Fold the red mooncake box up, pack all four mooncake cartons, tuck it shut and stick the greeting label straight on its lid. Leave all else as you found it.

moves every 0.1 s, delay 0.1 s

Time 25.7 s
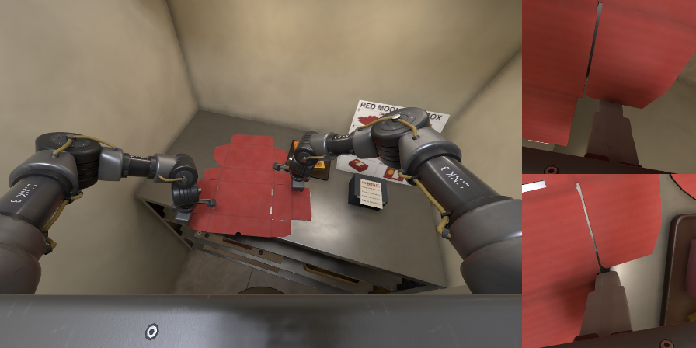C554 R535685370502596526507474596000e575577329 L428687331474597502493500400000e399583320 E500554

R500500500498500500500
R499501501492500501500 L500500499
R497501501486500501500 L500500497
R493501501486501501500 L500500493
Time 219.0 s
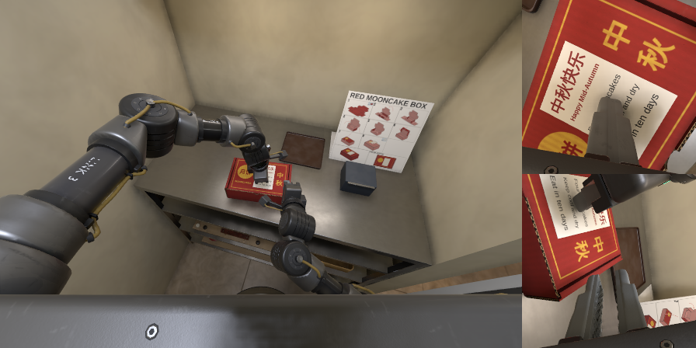C554 R522651348499549587507413549014e563644249 L503666366514596524504524403000e443569331 E500554

L496500475
L498508480
L499507492
L500505499
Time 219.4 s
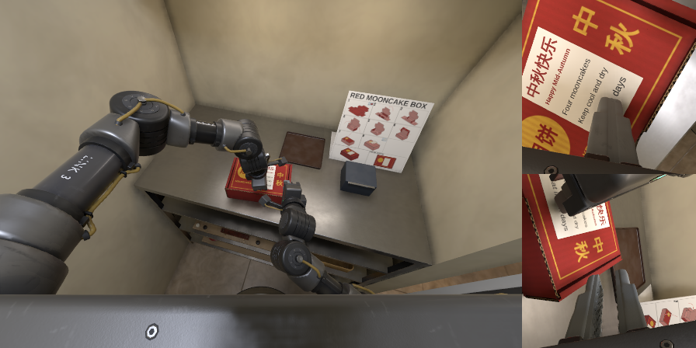C554 R522650348499549587507413549014e563645250 L502665358514596524505524403000e440569332 E500554

L500504501
L500503500
L500503500
L500504500
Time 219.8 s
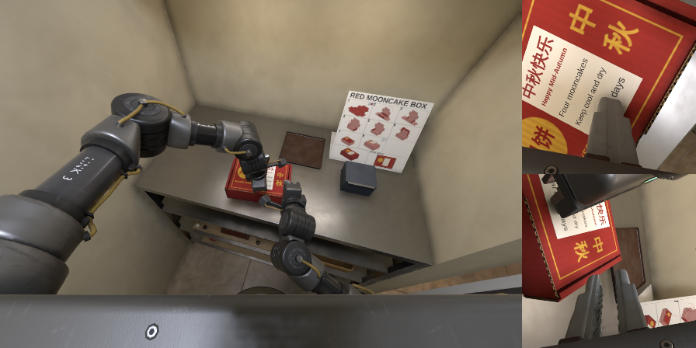C554 R522651348499549587507413549014e563645250 L502667358514596524504524403000e440570332 E500554

L500502500
L500485500
L500469500
L500469501
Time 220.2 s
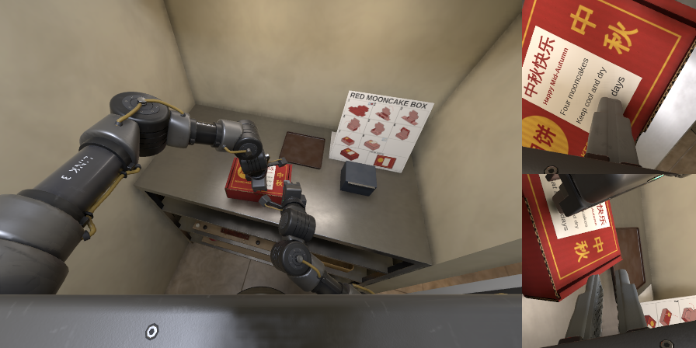C554 R522651348499549587507413549014e563645249 L502664358514596524505524403000e439569331 E500554

L500485499
L500497499
hold
hold
